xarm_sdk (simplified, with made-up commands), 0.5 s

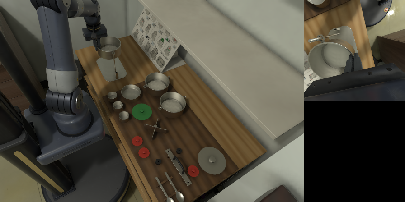R 308 322 173, 0 0 -100, -100 4 0, 4. Base. Camera 69 -564 907, 35 48 -80, 86 -51 7
arm.set_servo_cartesian([308.5, 321.5, 173.1, 179.9, 0.3, -92.5])
arm.set_gripper_position(31)
base.move(0.0, 0.0, 0.0)

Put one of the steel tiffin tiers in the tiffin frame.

arm.set_servo_cartesian([309.4, 321.8, 82.0, 180.2, 0.5, -92.5])
arm.set_gripper_position(3)
base.move(0.2, 0.0, 0.0)
